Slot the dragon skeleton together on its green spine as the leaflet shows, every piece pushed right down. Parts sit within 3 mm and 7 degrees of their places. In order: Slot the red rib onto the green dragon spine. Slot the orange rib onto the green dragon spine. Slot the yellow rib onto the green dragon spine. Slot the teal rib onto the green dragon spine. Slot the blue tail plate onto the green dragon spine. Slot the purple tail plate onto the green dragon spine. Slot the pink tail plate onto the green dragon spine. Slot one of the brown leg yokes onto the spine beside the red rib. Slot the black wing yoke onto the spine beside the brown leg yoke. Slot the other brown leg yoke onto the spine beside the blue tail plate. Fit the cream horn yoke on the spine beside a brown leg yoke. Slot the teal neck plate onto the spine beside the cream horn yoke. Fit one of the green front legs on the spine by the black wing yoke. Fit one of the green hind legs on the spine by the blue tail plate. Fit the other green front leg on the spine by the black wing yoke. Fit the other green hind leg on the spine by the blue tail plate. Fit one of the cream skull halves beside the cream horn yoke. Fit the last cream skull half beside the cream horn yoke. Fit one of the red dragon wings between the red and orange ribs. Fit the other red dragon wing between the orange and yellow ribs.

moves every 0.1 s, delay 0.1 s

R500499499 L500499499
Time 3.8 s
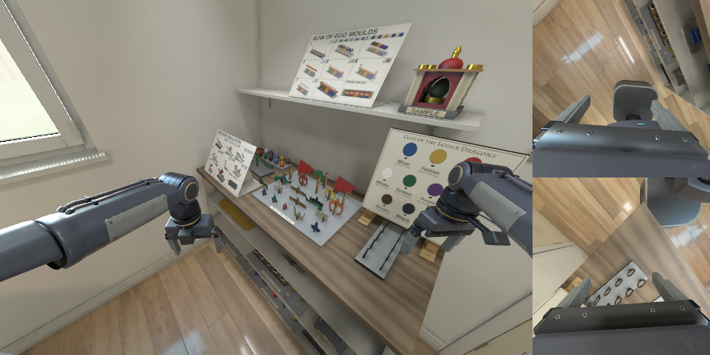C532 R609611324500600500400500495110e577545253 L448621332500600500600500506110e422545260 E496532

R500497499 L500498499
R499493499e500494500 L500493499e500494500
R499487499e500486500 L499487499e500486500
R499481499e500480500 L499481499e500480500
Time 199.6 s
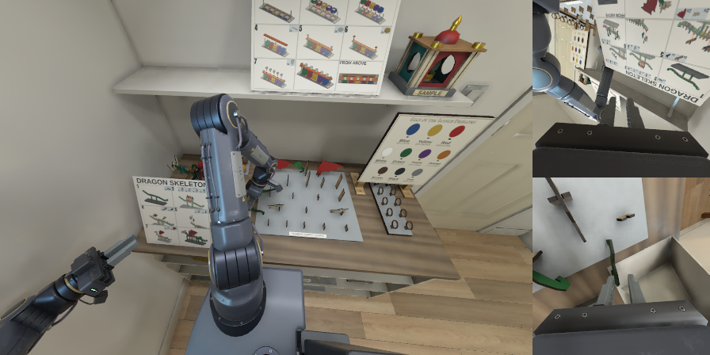C549 R481677353469591471472463412024e471557338 L406626296567497574427517566018e393589190 E414549

R498515497502502507500
R500519498502501505500
R501518499
R501513499
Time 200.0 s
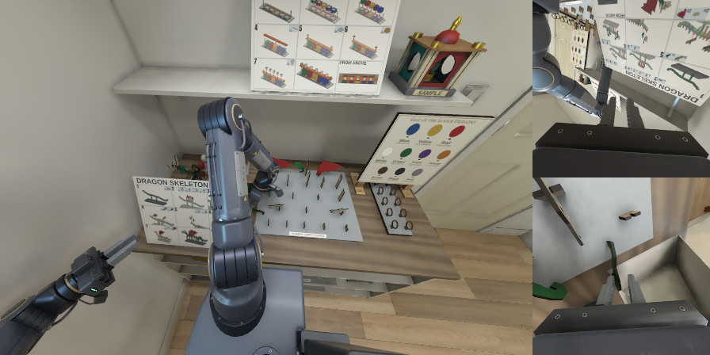C549 R480682352463589474473463411024e473562343 L406626296567497574427517566018e393589190 E414549

R501506499e496506505
R500502500
R500500499
hold
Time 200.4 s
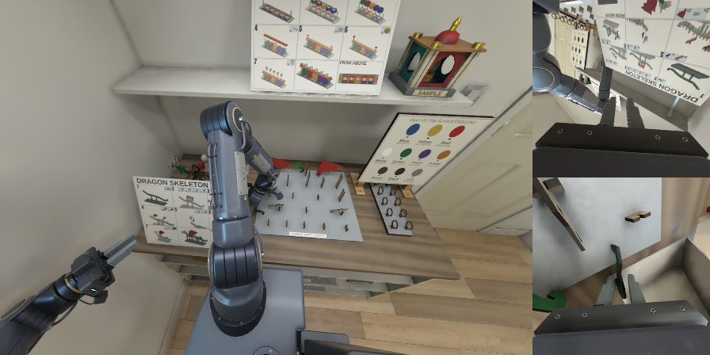C549 R480686352463589474473463411024e472565345 L406626296567497574427517566018e393589190 E414549

R501499499500501500477
hold
hold
hold
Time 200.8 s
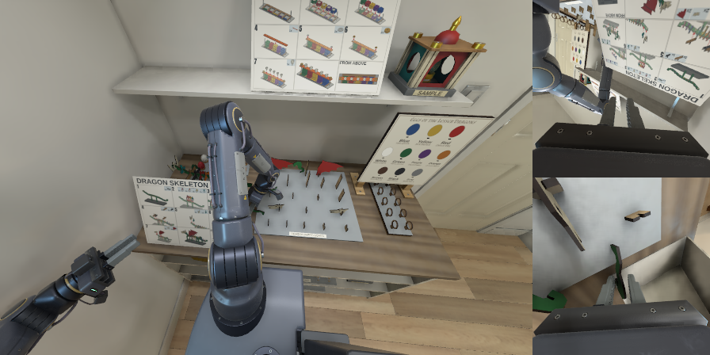C549 R480687352463589474473463411022e473565345 L406626296567497574427517566018e393589190 E414549

hold
hold
hold
hold
R505486497499498498500 L502498495499500497500
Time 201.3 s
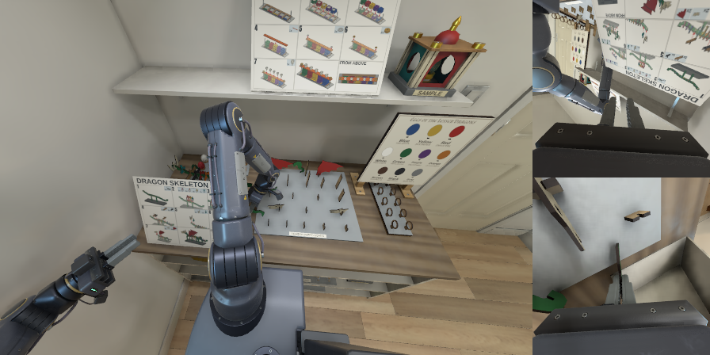C549 R480687352463589474473463411004e472565345 L406626296567497574427517566018e393589190 E414549

R509473492497497496500 L504496491497501493500
R513465482498498499500 L505495487495502488500
R517465472499499504500 L505497487494502485500
R520466465499499506500 L506497490493502485500
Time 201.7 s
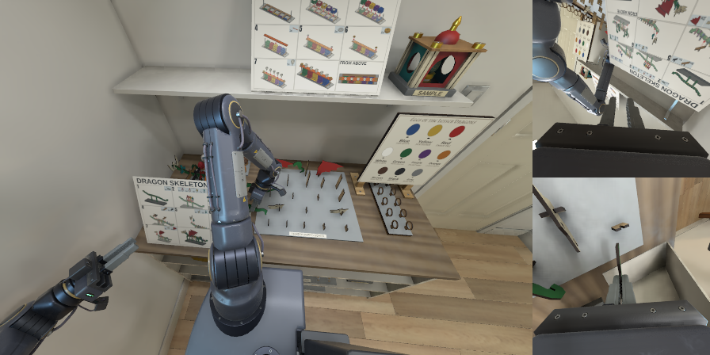C549 R485675347465589471474461411003e473558339 L408625292568492573432531566018e393588188 E414549

R520469461499499506500 L506498493493503486500
R516471459501498507500 L504498495495503488500
R510472459502497508500 L503499497497502490500
R495471464504496509500 L504498500498501494500
